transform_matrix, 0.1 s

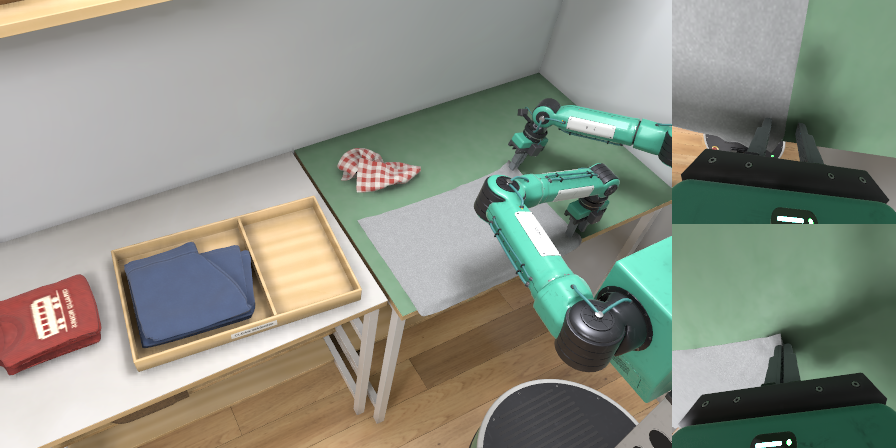R 753 -192 801, 3 25 -97, -3 -97 -26, 2. L 463 -199 793, 0 0 -100, -1 -100 0, 37. Base. Camera -228 980 2166, 57 -31 -76, -45 -89 3
right matrix: 0.999 -0.033 0.030 0.753 -0.039 -0.966 0.255 -0.192 0.021 -0.256 -0.966 0.801; gripper: 0.002
left matrix: 1.000 -0.006 0.000 0.463 -0.006 -1.000 -0.004 -0.199 0.000 0.004 -1.000 0.793; gripper: 0.037
base: 0.000 0.000 0.000

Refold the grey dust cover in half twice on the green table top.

right matrix: 0.999 -0.032 0.030 0.753 -0.039 -0.966 0.255 -0.192 0.021 -0.256 -0.966 0.800; gripper: 0.000
left matrix: 1.000 -0.006 0.000 0.463 -0.006 -1.000 -0.004 -0.199 0.000 0.004 -1.000 0.790
